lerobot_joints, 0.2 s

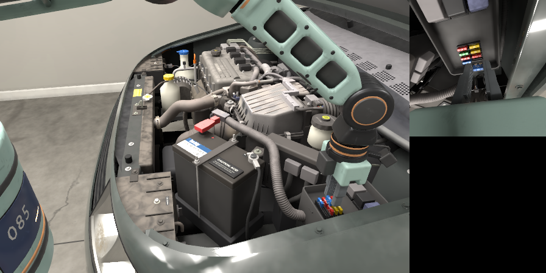R joints -16 78 -29 60 -142 -51 -16, 726 31 800, 0 0 -100, -2 -100 0, 18. Torso joints 225. Camera 414 -361 1240, 11 84 -53, 99 -15 -2
{"j1.pos": -16.4, "j2.pos": 77.7, "j3.pos": -29.0, "j4.pos": 60.2, "j5.pos": -141.9, "j6.pos": -50.7, "j7.pos": -15.9, "grip.pos": 23, "t1.pos": 225.3}

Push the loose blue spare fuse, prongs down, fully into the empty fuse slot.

{"j1.pos": -16.2, "j2.pos": 79.2, "j3.pos": -29.0, "j4.pos": 58.8, "j5.pos": -141.6, "j6.pos": -50.5, "j7.pos": -15.6, "grip.pos": 17, "t1.pos": 225.4}
